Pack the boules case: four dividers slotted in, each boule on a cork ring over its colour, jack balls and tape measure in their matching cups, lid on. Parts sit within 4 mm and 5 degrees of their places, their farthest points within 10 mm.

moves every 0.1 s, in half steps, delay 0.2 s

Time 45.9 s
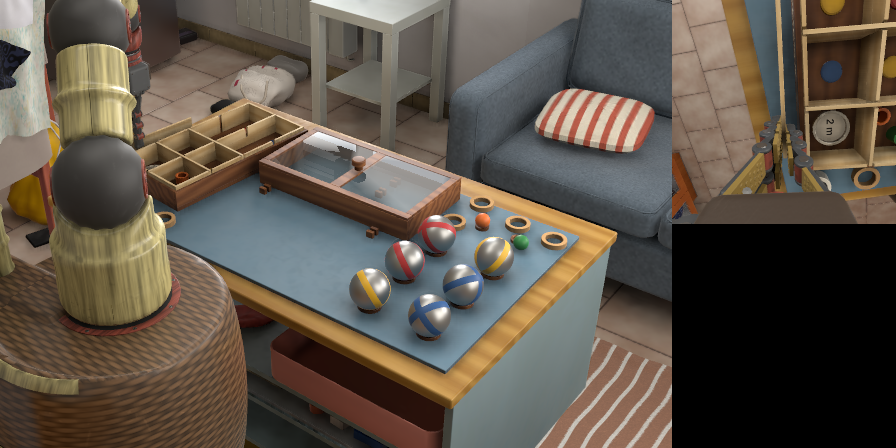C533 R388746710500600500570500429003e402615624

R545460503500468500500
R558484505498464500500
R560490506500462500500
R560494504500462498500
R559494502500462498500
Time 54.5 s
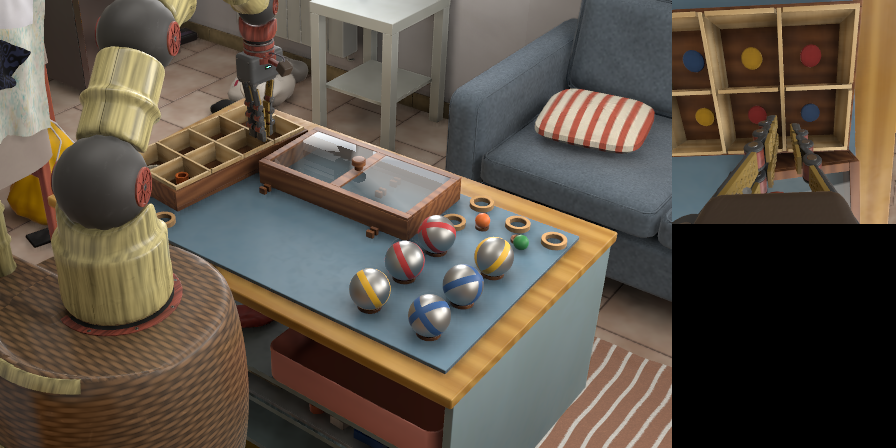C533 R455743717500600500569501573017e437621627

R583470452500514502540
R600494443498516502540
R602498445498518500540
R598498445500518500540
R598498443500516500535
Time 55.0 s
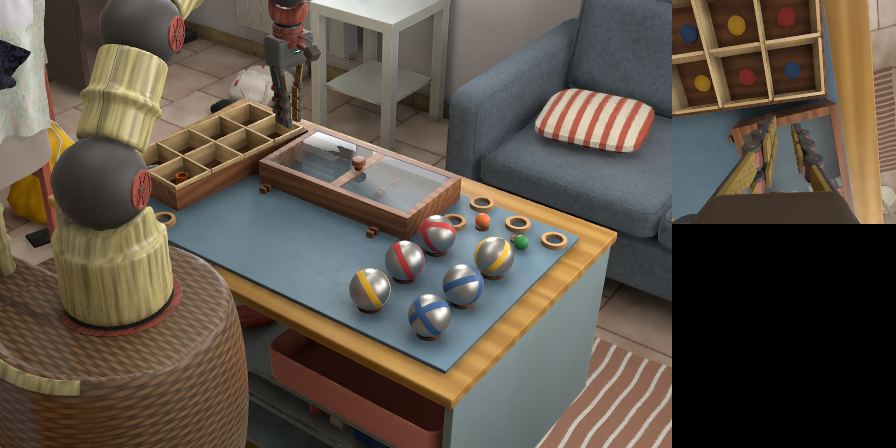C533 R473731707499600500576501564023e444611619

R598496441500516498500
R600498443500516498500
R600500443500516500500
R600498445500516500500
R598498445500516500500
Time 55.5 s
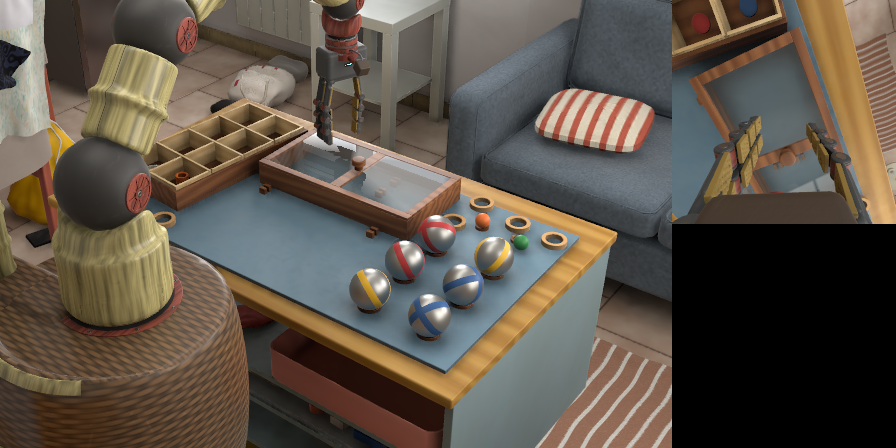C533 R499731693498600500586501552062e457608612

R598498445500516498500
R598498443500518498500
R598498443498518500500
R598498443498516500500
R598500443500516498500
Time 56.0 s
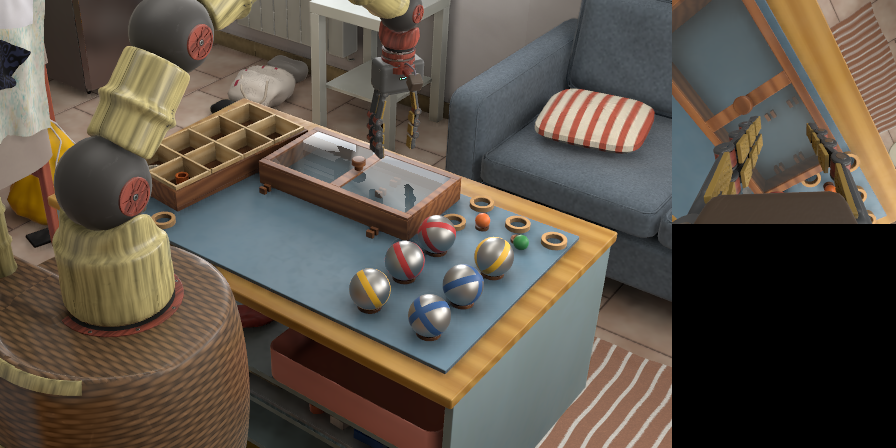C533 R526732679498600500593502538062e471610605

R598500443500516498500
R598498445500516498500
R598500445500516500500
R596504446500516500500
R595512446500516498500
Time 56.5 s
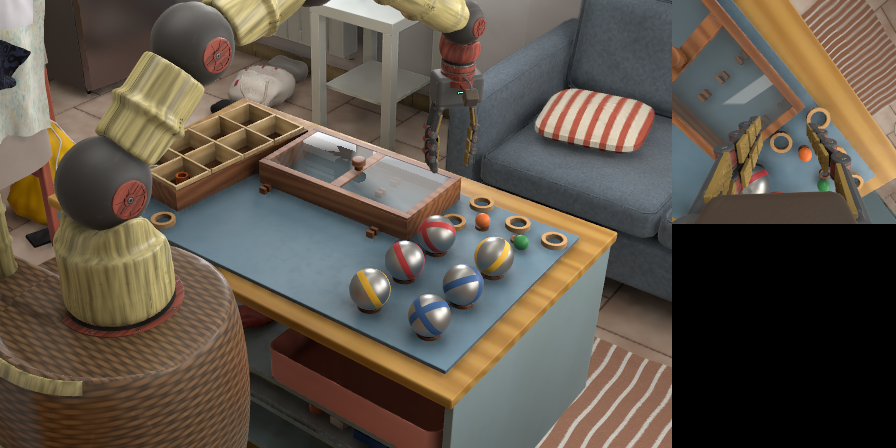C533 R552732664498600500597502523062e485615598

R593520446500516498500
R587534449500516498500
R576548455500516498500
R548556472500514498500
R520548487500510498500
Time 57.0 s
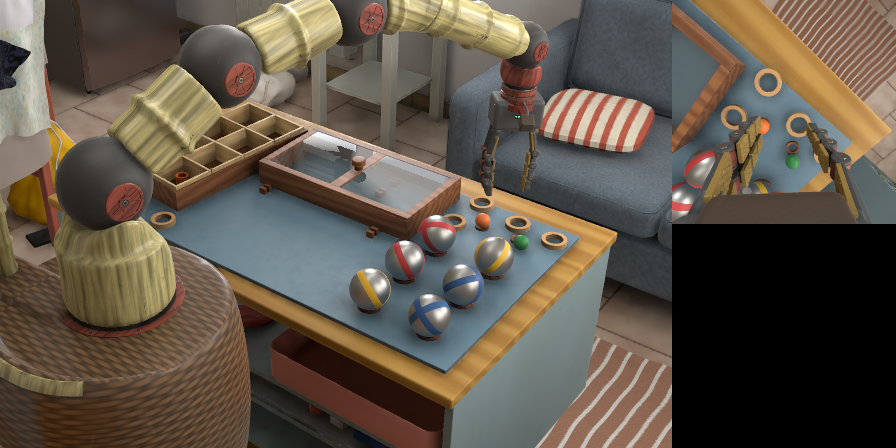C533 R578739650497600500600503508062e499628592

R501524496
R496504499
hold
hold
hold
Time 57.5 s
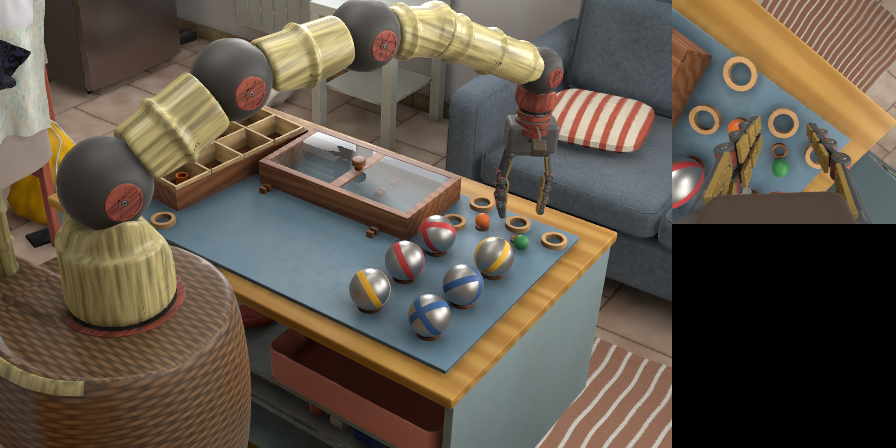C533 R583748647498600500600502502062e504638591

hold
R494496501
R492496503
hold
hold
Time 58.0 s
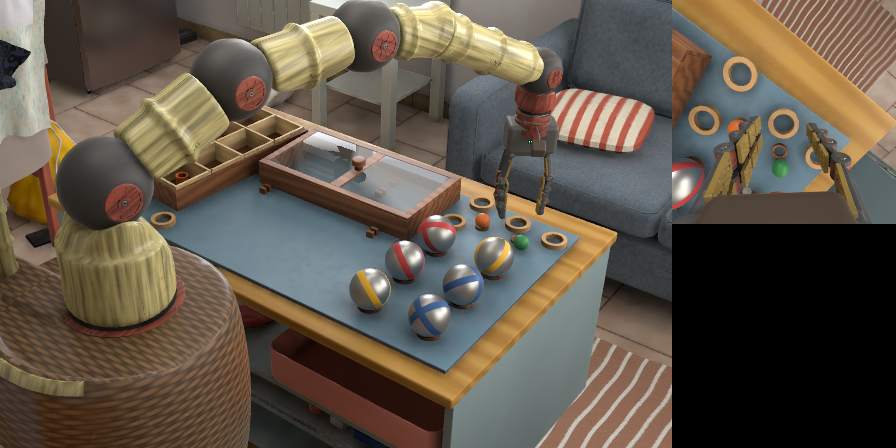C533 R583748648498600500600502503062e504638591

hold
R495512497
R497526496
R497532496
R498524498500500500480
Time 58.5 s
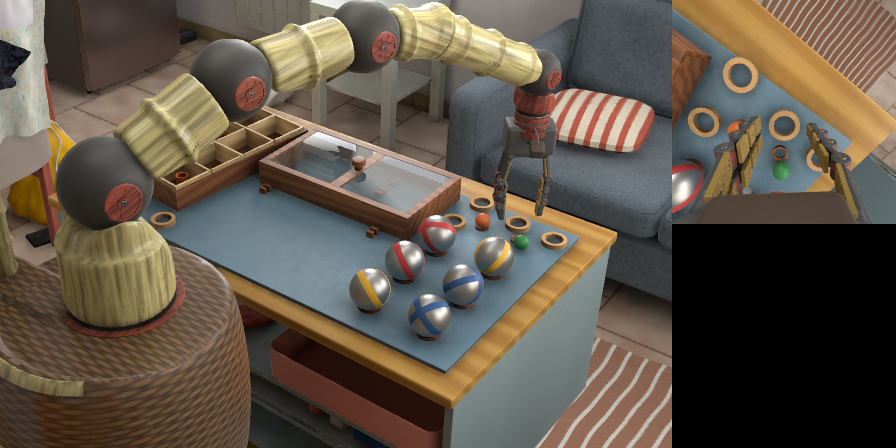C533 R582750648498600500600502503062e504638591

R496512499
R496502499
hold
R496496499
hold
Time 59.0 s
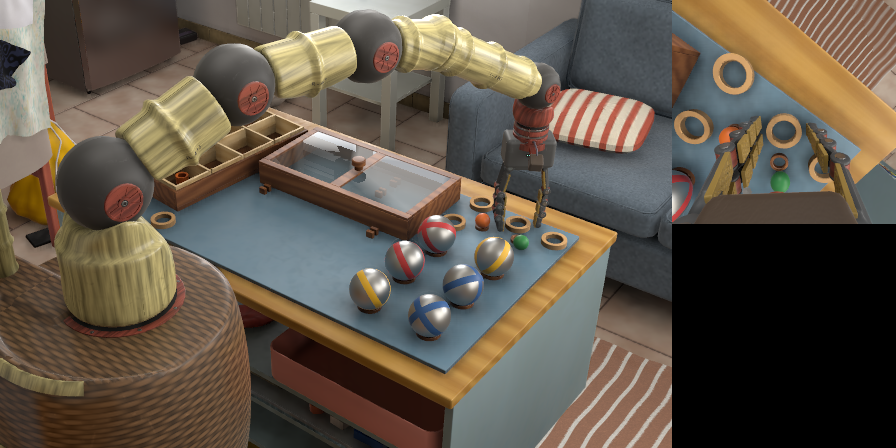C533 R583755648497600500600503503058e505643592

hold
hold
R496498499500500500493
R496498499500500500504
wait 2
R496476499
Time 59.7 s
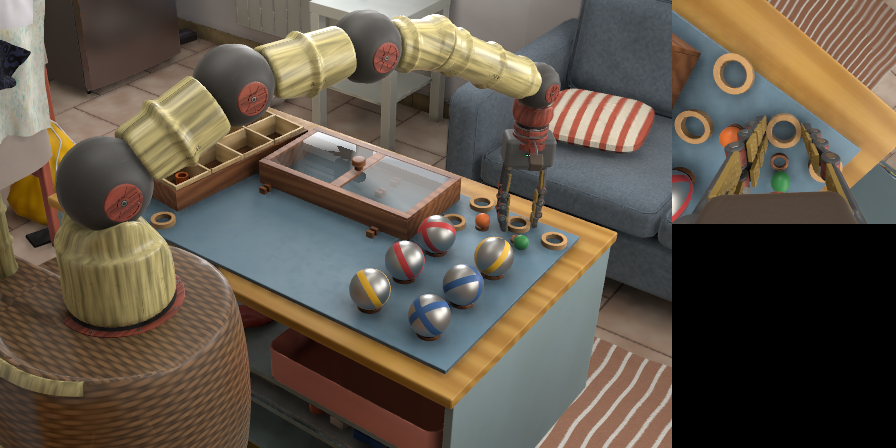C533 R582755648498600500600502503047e505643592

R492452501
R478422514
R458414525
R433424539
R415448550
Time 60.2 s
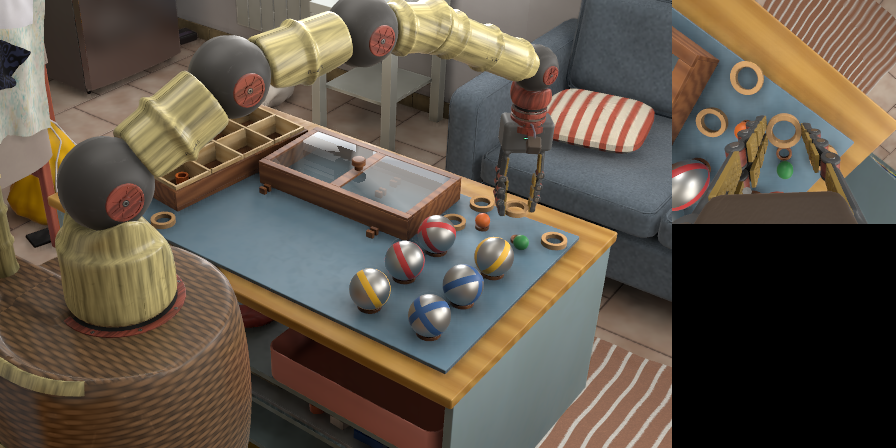C533 R580745650498600500600502503046e503636591

R406468558
R404478560500498502500
R402486559
R402490559
R403492561
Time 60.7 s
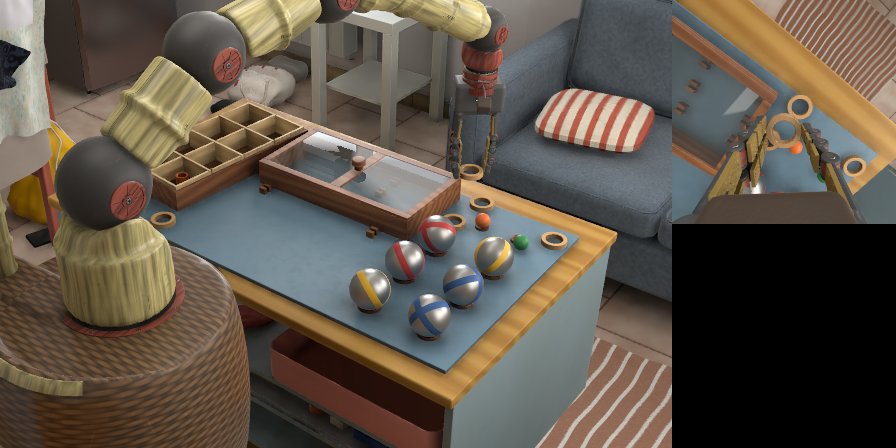C533 R557734664498600500600502503046e490621597

R403494561
R402496559500498500500
R404496558
R404496558
R404496558
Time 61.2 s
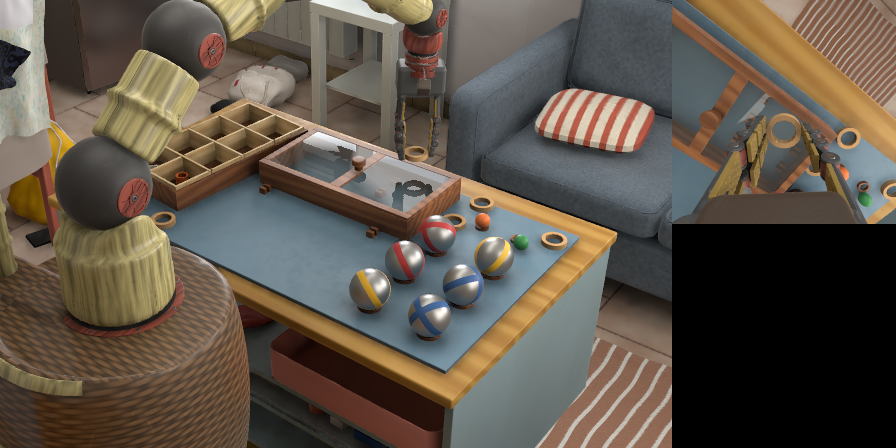C533 R534734679498600500600502504046e477616605

R404496558
R404496558
R406496558
R406496558502498502500
R406496558
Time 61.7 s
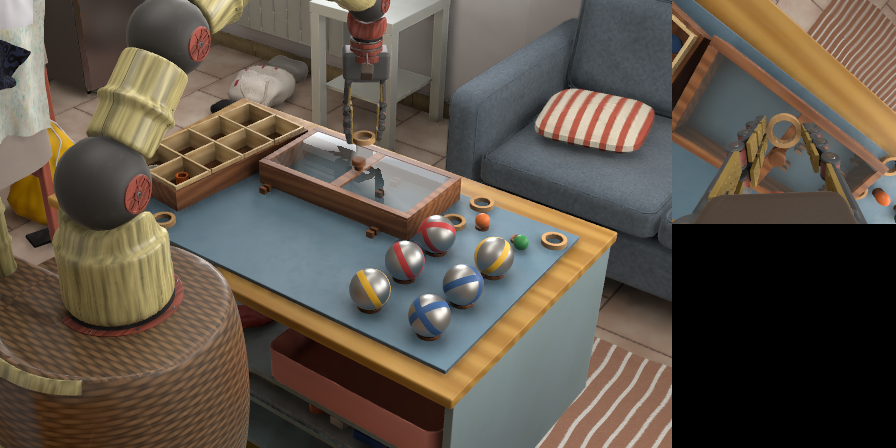C533 R506733698498600499600502504046e464616614

R406494558
R404494558
R404496556
R406498558500498500500
R410502555
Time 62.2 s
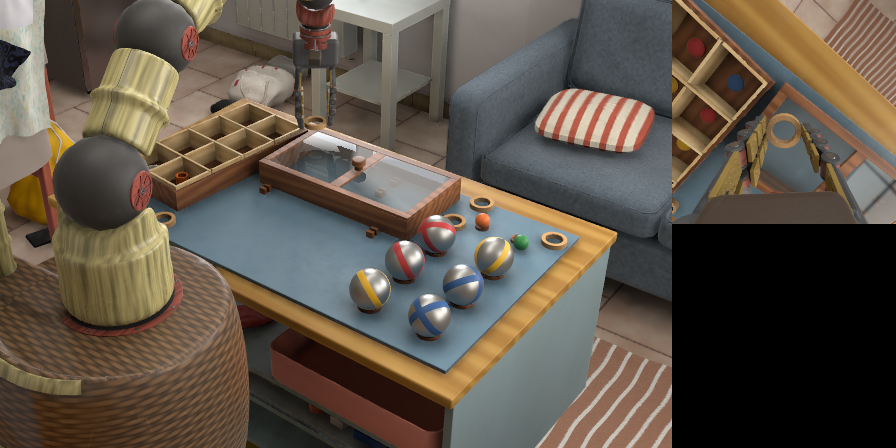C533 R481733714498600500600502505046e451619622

R423516547
R441528534
R468526515
R488518504
hold
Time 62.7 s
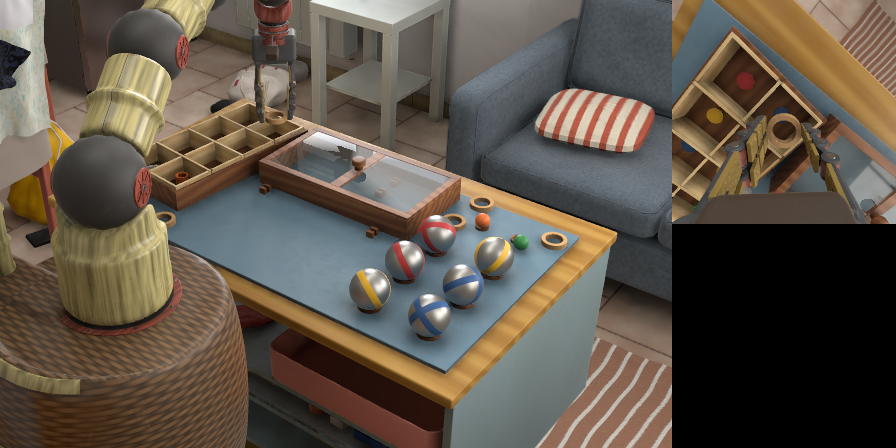C533 R460738728499600499600502506046e440630631

hold
hold
R499498496
hold
hold
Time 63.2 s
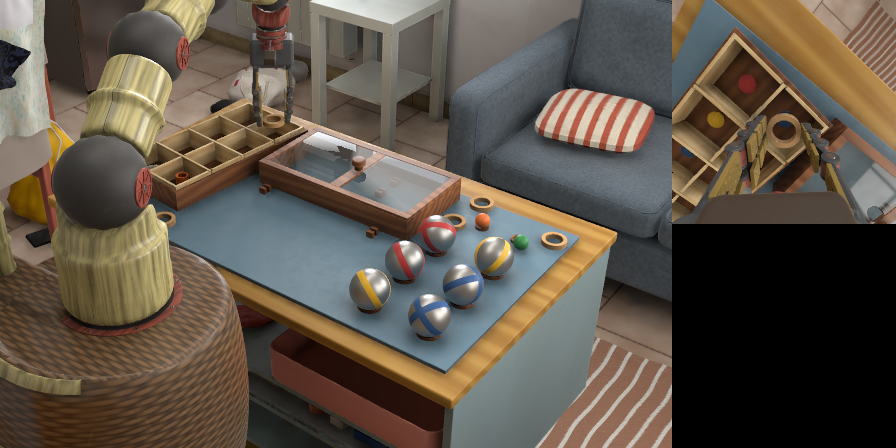C533 R460740728498600499600502506046e440632632

hold
R505494493
hold
R501496494
hold
R499496496
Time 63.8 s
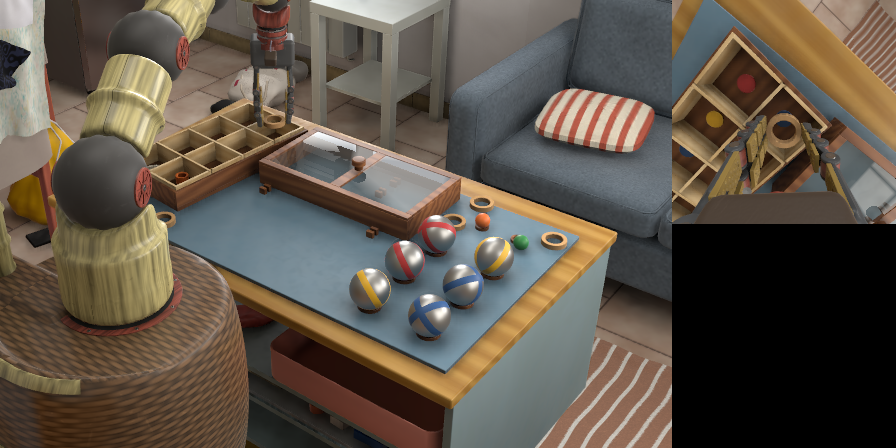C533 R460740728498600499600502506046e440631632

R501500496
R504512497
R504528497
R501538496500498500500
R499538496
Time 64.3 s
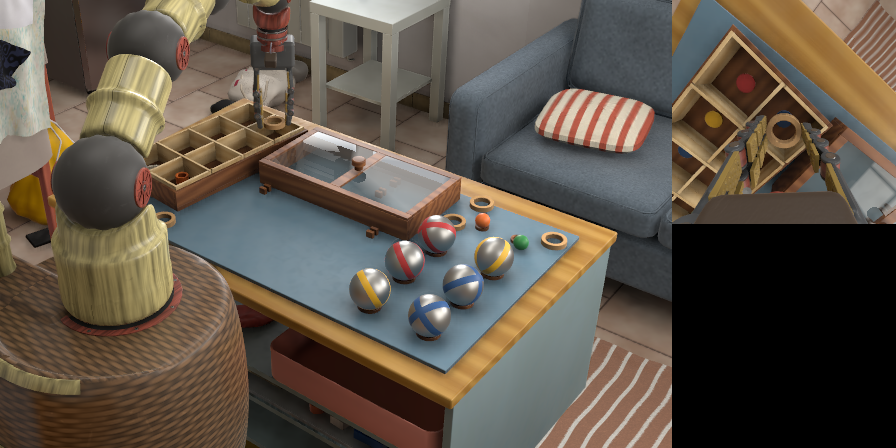C533 R460741728498600499600502506046e440633632

R497528496
R497520494
R497512496
R499508496502500500510
R499502496502500500505
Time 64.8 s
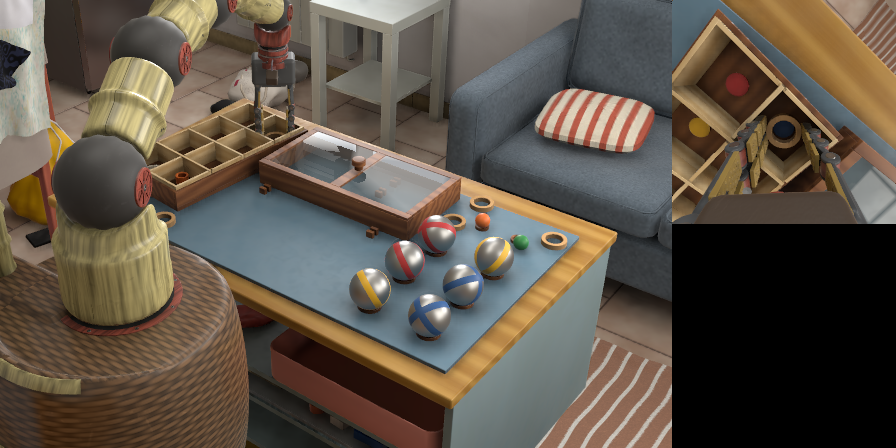C533 R460751728498600499600502507046e440638634

hold
hold
hold
hold
hold
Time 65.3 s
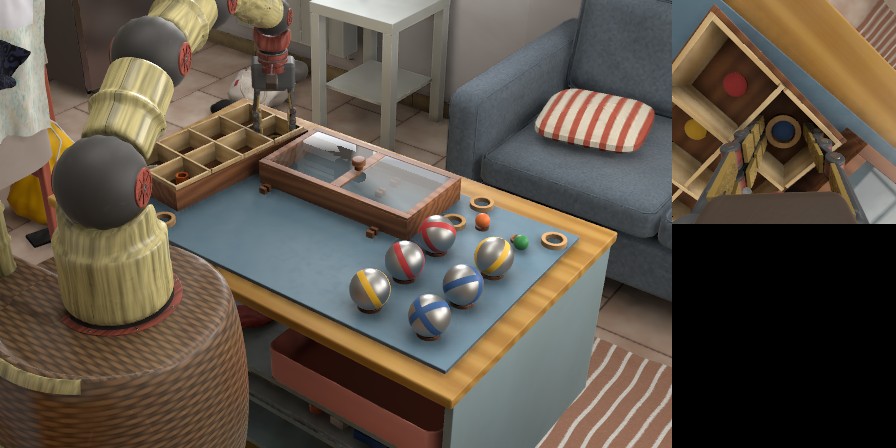C533 R460753728498600500600502507054e440639634

hold
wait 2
R503474495
R506450497
R506418497
R510406488500498500511
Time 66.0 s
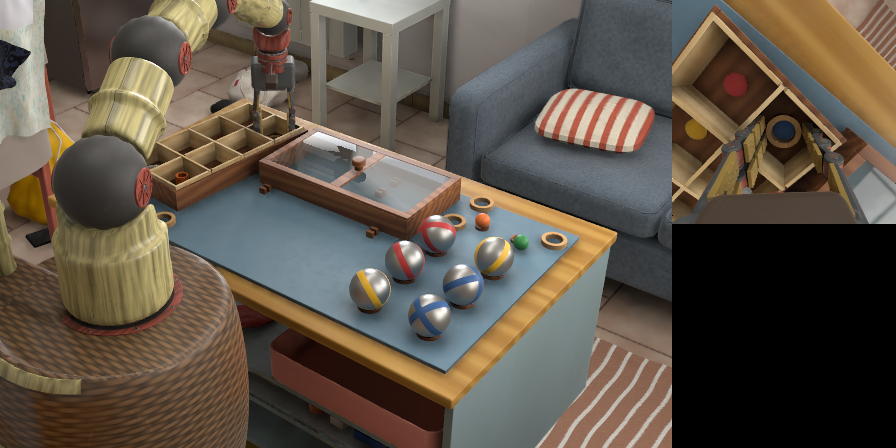C533 R460752728498600500600502507051e440638633

R542422473500494500500
R575456453498490500500
R596486442498488502500
R600494443500488500500
R600496441500488500500
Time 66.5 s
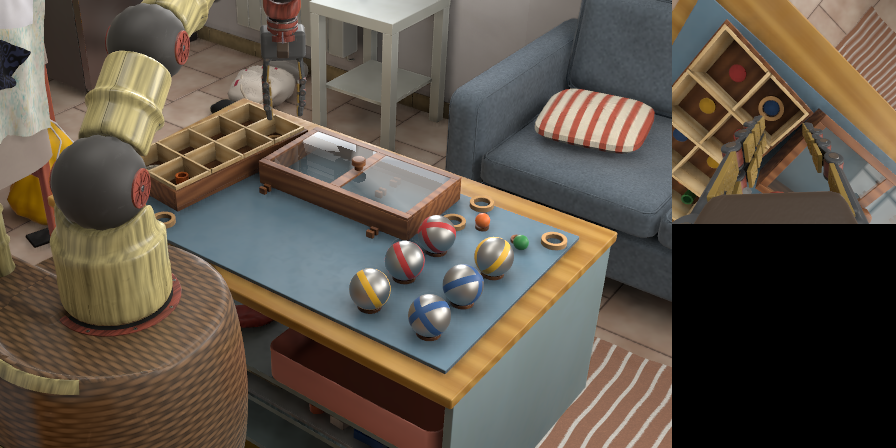C533 R469734723499600500599501511052e444625628

R596494442500488500500
R597494439500488500500
R598496441500488498500
R598496441500488498500
R598496441500488498500
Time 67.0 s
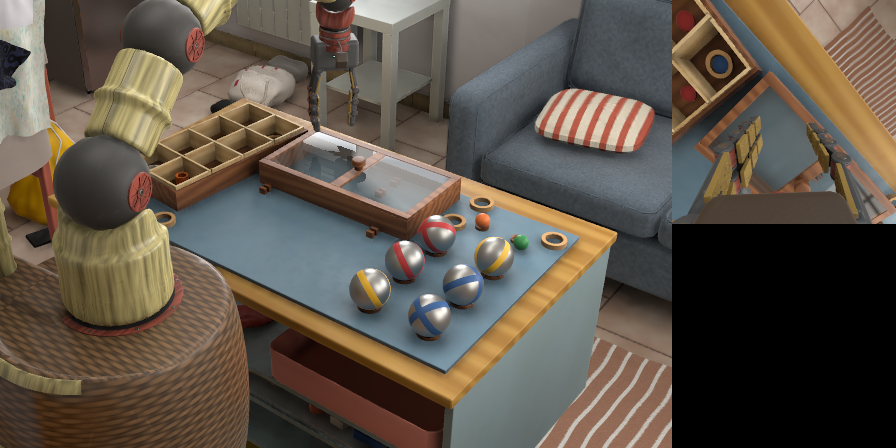C533 R493733710498600500598502521063e458619620

R600494441500488500500
R598496441498488500500
R598496441500488498500
R598496441500488498500
R597494439500488498500
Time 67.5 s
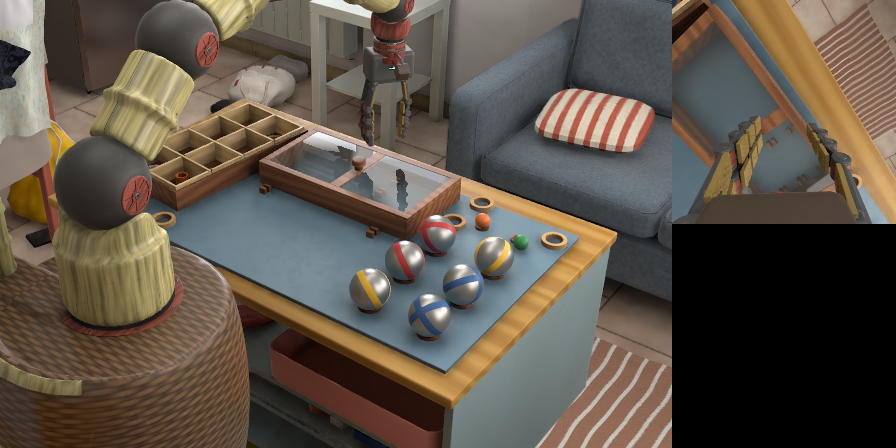C533 R522733693497600500594503533063e471619612

R597496439500488500500
R598498441500488500500
R598500443500488498500
R594512444500490498500
R587524447500490498500
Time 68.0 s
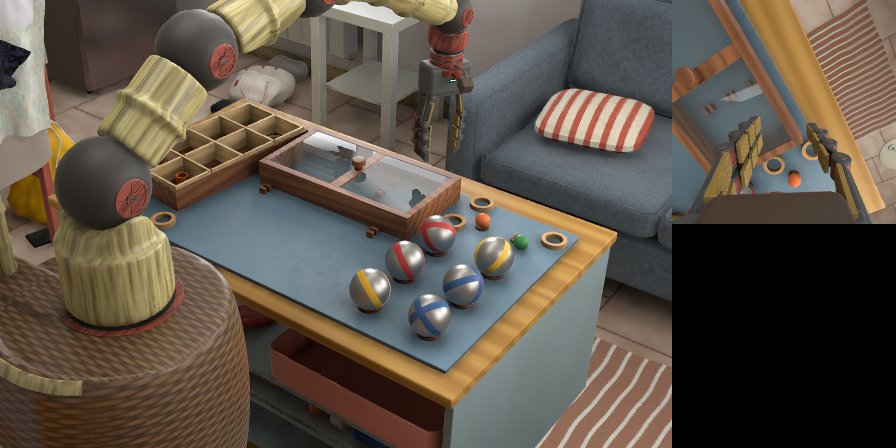C533 R548733678497600500590503544063e485623605

R559536462500490498500
R531538479500492498500
R509522492
hold
hold
